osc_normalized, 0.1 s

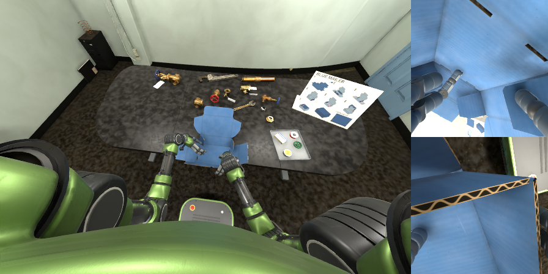R 405 -54 769, 2 20 -98, -98 21 2, 110, tips 0 -64 145, 12 63 147, -12 63 147. L 489 84 822, 0 -74 -67, 86 34 -38, 75, tips 0 46 145, 12 -46 147, -12 -46 147. Base. Camera 94 9 1645, 50 6 -86, 13 -99 0

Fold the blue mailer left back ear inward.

[0.000, 0.000, 0.000, 0.000, 0.000, 0.000, -0.78, 0.000, 0.000, 0.000, 0.000, 0.000, 0.000, 0.000, 0.000, 0.000, 0.003, 0.081, 0.017, -0.032, 0.077, 0.123, -0.20, 0.000, 0.000, 0.000, 0.000, 0.000, 0.000, 0.000, 0.000, 0.000, 0.000, 0.000, 0.000]
